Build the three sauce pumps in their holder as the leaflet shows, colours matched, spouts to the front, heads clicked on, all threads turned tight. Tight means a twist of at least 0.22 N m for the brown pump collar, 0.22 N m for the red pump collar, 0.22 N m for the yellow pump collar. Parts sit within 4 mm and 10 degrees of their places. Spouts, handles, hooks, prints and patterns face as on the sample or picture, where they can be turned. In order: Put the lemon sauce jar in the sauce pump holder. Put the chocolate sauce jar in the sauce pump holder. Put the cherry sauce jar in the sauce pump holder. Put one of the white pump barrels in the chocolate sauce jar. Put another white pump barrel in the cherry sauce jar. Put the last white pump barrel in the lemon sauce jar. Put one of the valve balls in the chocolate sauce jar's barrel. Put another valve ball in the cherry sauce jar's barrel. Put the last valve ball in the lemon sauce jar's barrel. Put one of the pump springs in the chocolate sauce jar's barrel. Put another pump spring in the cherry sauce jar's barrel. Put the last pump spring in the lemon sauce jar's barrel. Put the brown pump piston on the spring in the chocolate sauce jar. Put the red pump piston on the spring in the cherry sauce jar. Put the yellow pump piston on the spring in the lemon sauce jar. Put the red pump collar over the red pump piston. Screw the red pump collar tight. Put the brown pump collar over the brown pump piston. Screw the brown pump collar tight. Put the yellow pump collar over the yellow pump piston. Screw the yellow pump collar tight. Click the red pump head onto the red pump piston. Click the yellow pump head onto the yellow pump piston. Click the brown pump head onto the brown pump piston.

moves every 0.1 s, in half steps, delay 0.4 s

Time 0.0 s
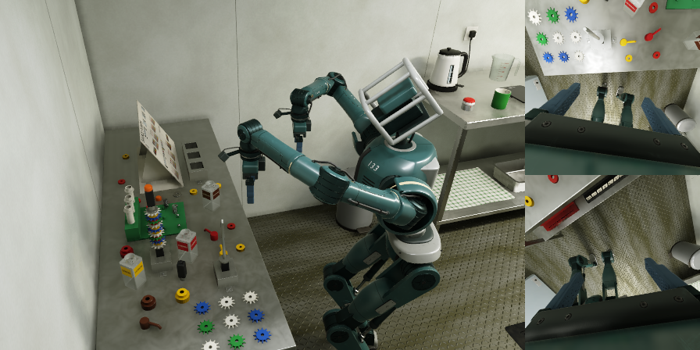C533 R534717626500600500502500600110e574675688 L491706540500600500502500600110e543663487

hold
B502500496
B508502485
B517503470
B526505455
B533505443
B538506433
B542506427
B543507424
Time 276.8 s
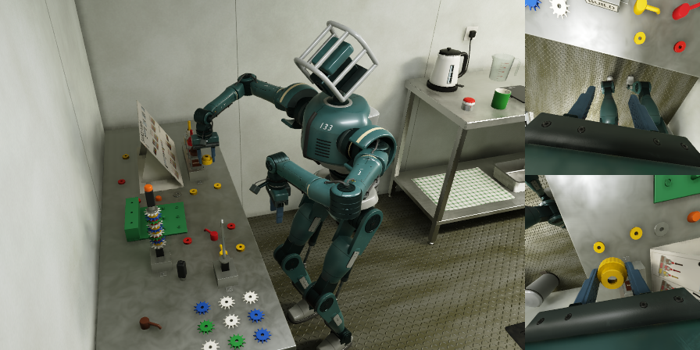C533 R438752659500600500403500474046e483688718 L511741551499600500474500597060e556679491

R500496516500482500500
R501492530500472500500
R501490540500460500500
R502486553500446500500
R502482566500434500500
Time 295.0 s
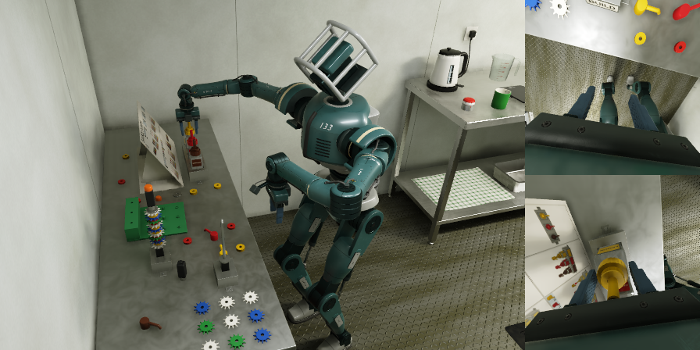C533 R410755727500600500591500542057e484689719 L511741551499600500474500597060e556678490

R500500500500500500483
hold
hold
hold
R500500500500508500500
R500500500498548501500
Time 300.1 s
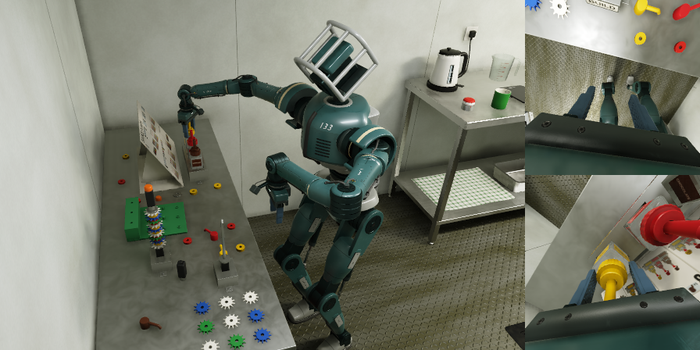C533 R410755727500600500475500403057e484690719 L511741551499600500474500597060e556679490

R500500500499378498500
R500500500500378497500
R500500500502380499500
R500500500499380498500
R500500500499378498500
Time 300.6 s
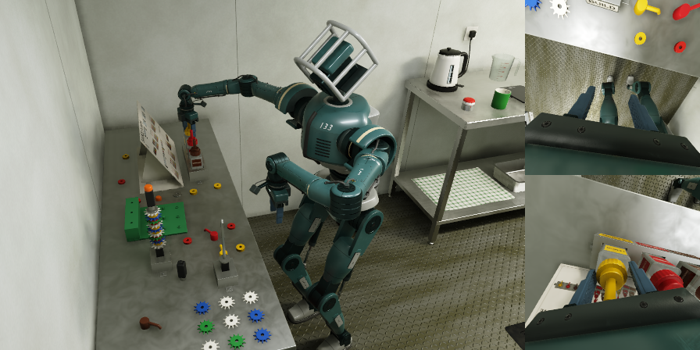C533 R410755727500600500581500441057e484690719 L511741551499600500474500597060e556679490

R500500500499386498500
R500500500500426500500
R500500500500470500500
hold
hold
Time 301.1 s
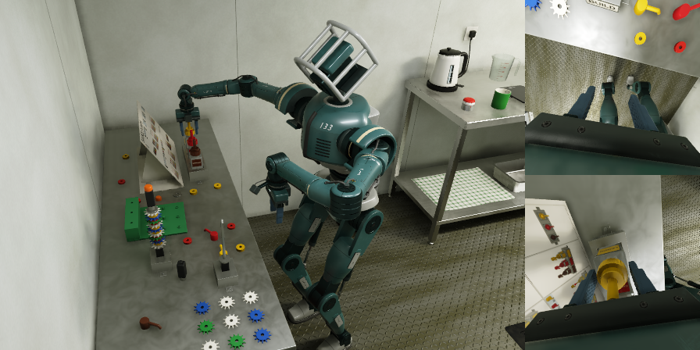C533 R410755727500600500595500533057e484690719 L511741551499600500474500597060e556679490

R500500500500502500483
hold
R500500500500500500500
hold
R500500500500508500500
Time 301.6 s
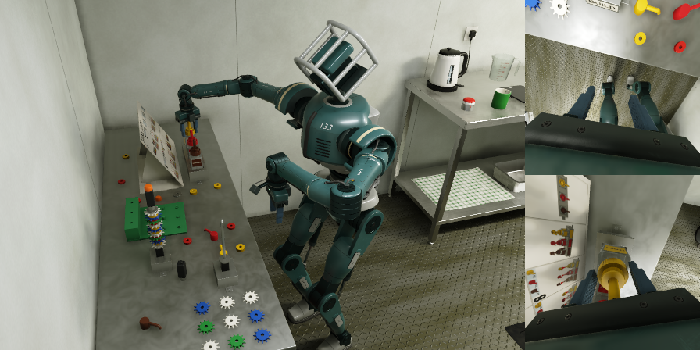C533 R410755727500600500579500561057e484690719 L511741551499600500474500597060e556679490

R500500500500548500492
R500500500500590500500
R500500500501614502500
R500500500501620502500
R500500500501620502500
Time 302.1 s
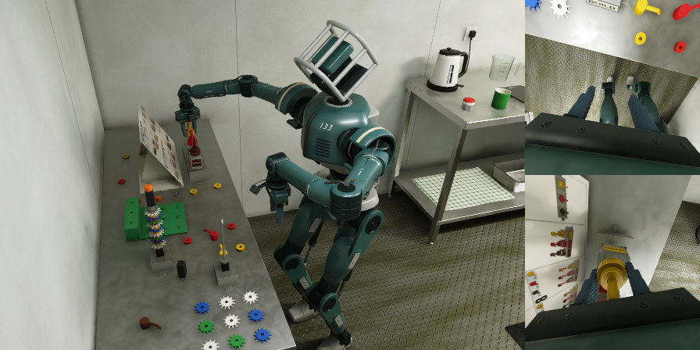C533 R410755727500600500582500557046e484690719 L511741551499600500474500597060e556679490

R500500500500620500500
R501500502500620500500
R503500500501620502500
R503500500501620502500
R502502499501622502500
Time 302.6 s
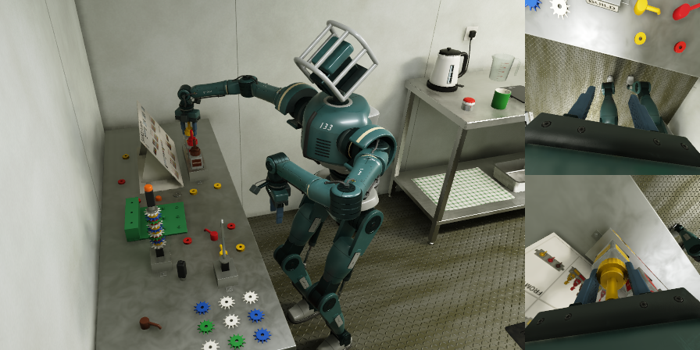C533 R410755727500600500592500461046e484690719 L511741551499600500474500597060e556679490

R500502500500620500500
R500502500500620500500
R500502500500620500500
R502502499500620500500
R502502499500620500500
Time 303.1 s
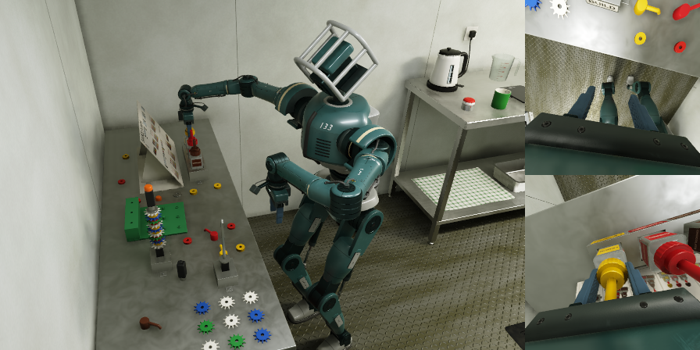C533 R410755727499600500509500400046e484690719 L511741551499600500474500597060e556679490

R502502499500618500500
R502502499500622500500
R502502499500620500500
R502502499500620500500
R500502497500614500500
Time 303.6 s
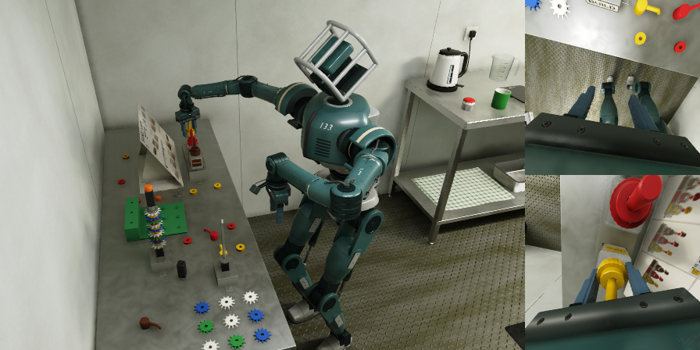C533 R410756727500600500412500453046e484691719 L511741551499600500474500597060e556679490

R499502498500590500500
R499502498499560498500
R500502500499546498500
R502502499500542500500
R502502499500542500500
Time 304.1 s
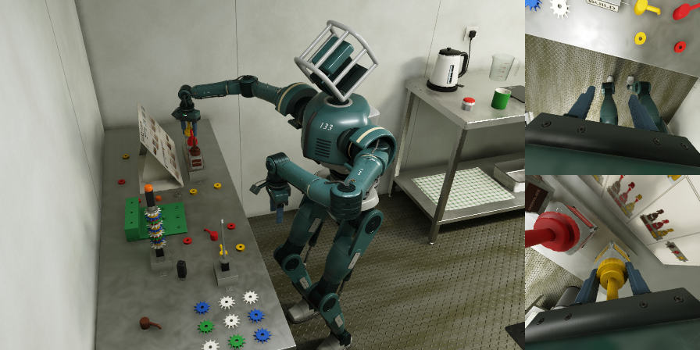C533 R410756727499600500409499542046e485691719 L511741551499600500474500597060e556679490

R500500500500542500500
R500500500500542500500
R499500498500542500500
R500500500500540500500
R500500500500540500500
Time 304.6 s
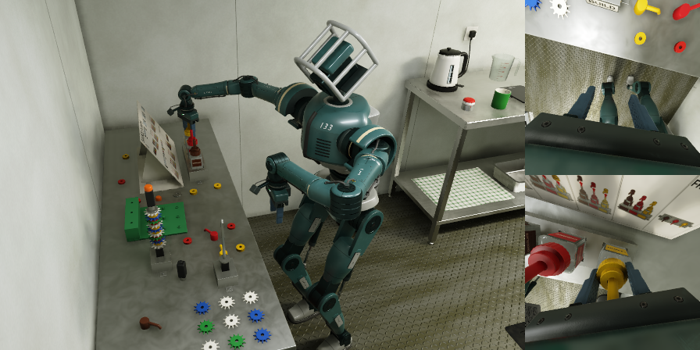C533 R410756727500600500434500575046e484691719 L511741551499600500474500597060e556679490

R500500500500542500500
R500500500500540500500
R500500500500524500500
R500500500500510500500
hold
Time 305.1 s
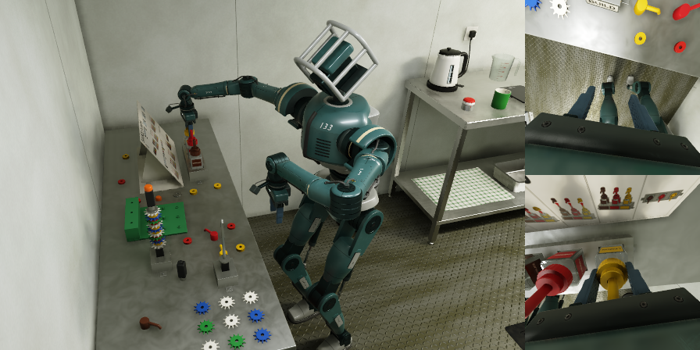C533 R410756727500600500466500594046e484691719 L511741551499600500474500597060e556679490

hold
R500500500500500500511
hold
hold
hold
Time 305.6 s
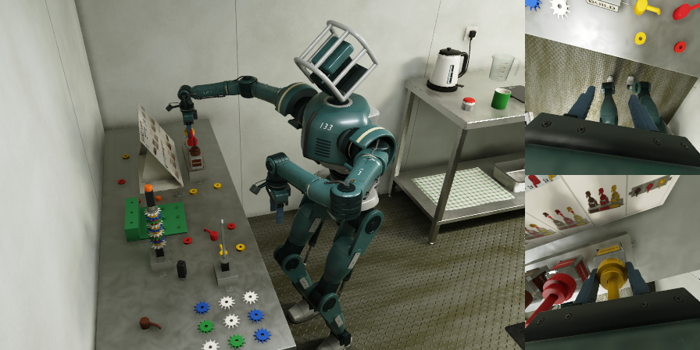C533 R410756727500600500481500598046e484691719 L511741551499600500474500597060e556679490

R500500500500492500500
R500500500500450500500
R500500500499406498500
R500500500499384498500
R500500500499378498500
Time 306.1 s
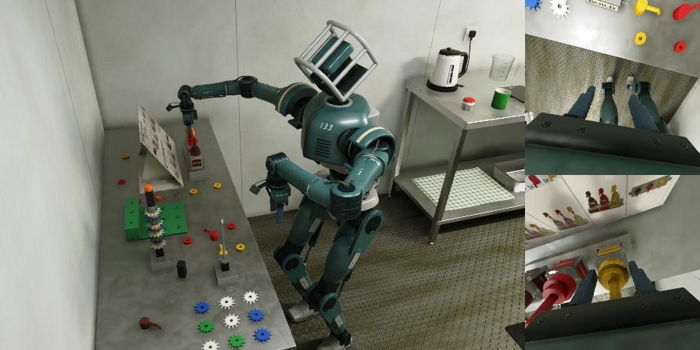C533 R410756727500600500481500598057e484691719 L511741551499600500474500597060e556679490

R500500500500378500500e500492503
R500500500500378500500
R500500500499378498500
R500500500500378497500
R500500500500378500500
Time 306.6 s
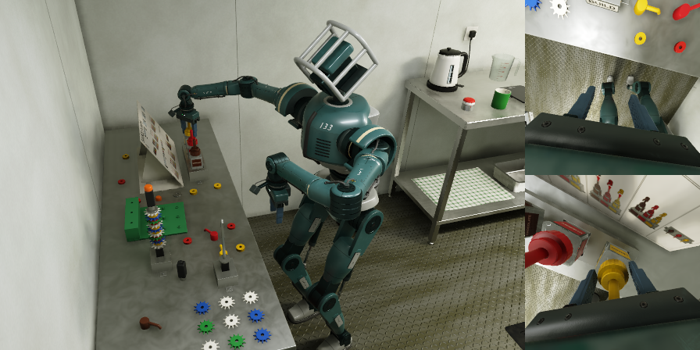C533 R410756727500600500412500548057e484691719 L511741551499600500474500597060e556679490

R500500500500378500500
R500500500500380500500
R500500500500378497500
R500500500500376497500
R500500500499376498500
